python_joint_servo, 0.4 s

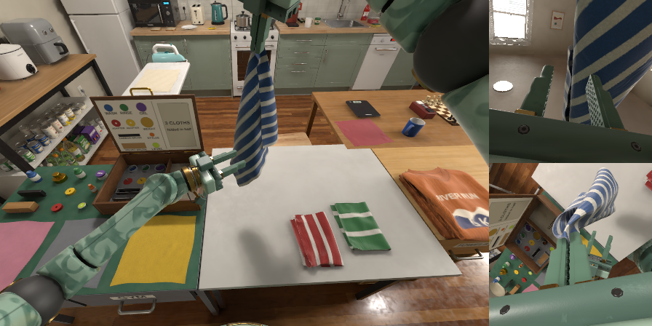R joints 108 3 -69 52 123 -126 -53, 578 -27 1394, 31 10 -95, -52 -81 -25, 2. L joints 26 27 -40 97 110 -24 -62, 512 22 1120, 52 -85 -1, 85 52 2, 38. Torso joints 482. Base. Head 0 46. Camera 108 0 1521, 70 0 -72, 0 -100 0
right.servo_j([1.887, 0.050, -1.196, 0.899, 2.151, -2.205, -0.924])
right.gripper.move(0.002)
left.servo_j([0.447, 0.476, -0.703, 1.686, 1.923, -0.424, -1.090])
left.gripper.move(0.038)
torso.move(0.482)
base.move(0.000, 0.000, 0.000)
head.move(0.000, 0.800)

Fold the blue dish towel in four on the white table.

right.servo_j([1.887, 0.052, -1.196, 0.902, 2.152, -2.205, -0.921])
right.gripper.move(0.000)
left.servo_j([0.510, 0.373, -0.832, 1.670, 1.388, -0.248, -0.679])
